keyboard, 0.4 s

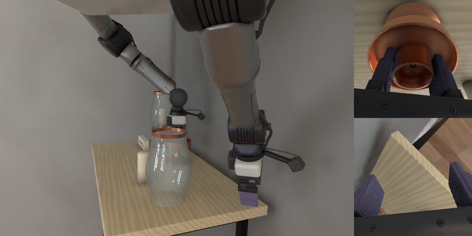R 190 259 585, 22 91 36, -32 42 -85, 94. L 9 257 1005, 0 100 0, 8 0 -100, 47. Base. Camera 351, 0 16 99, 100 -2 0

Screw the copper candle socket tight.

L> a12 r40 s21 i1 q2 l2 z15
